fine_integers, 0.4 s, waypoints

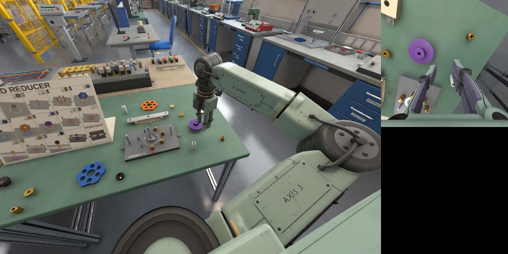R 607 -241 103, 0 0 -100, -96 -28 0, 36. Base. Camera 231 -30 521, 64 -26 -72, -38 -93 0
60725,-24115,10338,-25112,18796,0,3599,0,0,0

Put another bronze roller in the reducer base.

55721,-32651,7747,-25129,18832,-5,3599,3,-4,-1
